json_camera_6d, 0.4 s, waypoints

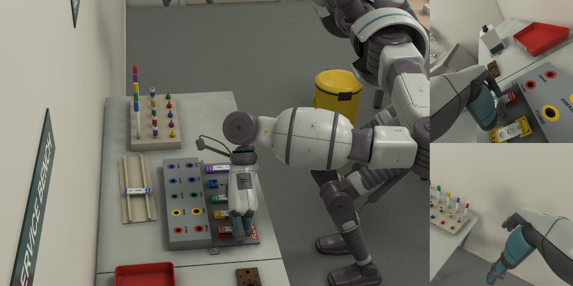R -89 -474 1981, -1 82 57, -99 5 -10, 119, tips 21 -14 152, 30 130 154, 6 130 155. L 52 214 1448, -4 82 58, -17 -57 80, 5, tips 24 -39 134, 27 -73 135, 9 -54 84. Camera 1014, 1 -82 -57
{"right": {"position": [-0.089, -0.474, 1.981], "rotation": [0.111, 0.563, -0.819, -0.994, 0.054, -0.098], "gripper": 0.119, "thumb": [0.021, -0.014, 0.152], "index": [0.030, 0.130, 0.154], "middle": [0.006, 0.130, 0.155]}, "left": {"position": [0.052, 0.214, 1.448], "rotation": [-0.984, 0.064, -0.165, -0.171, -0.574, 0.800], "gripper": 0.005, "thumb": [0.024, -0.039, 0.134], "index": [0.027, -0.073, 0.135], "middle": [0.009, -0.054, 0.084]}}

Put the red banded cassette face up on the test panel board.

{"right": {"position": [-0.090, -0.474, 1.981], "rotation": [0.112, 0.563, -0.819, -0.994, 0.054, -0.098], "gripper": 0.119, "thumb": [0.021, -0.014, 0.152], "index": [0.030, 0.130, 0.154], "middle": [0.006, 0.130, 0.155]}, "left": {"position": [0.052, 0.218, 1.452], "rotation": [-0.984, 0.062, -0.167, -0.172, -0.574, 0.801], "gripper": 0.002, "thumb": [0.024, -0.041, 0.132], "index": [0.026, -0.071, 0.135], "middle": [0.009, -0.054, 0.084]}}
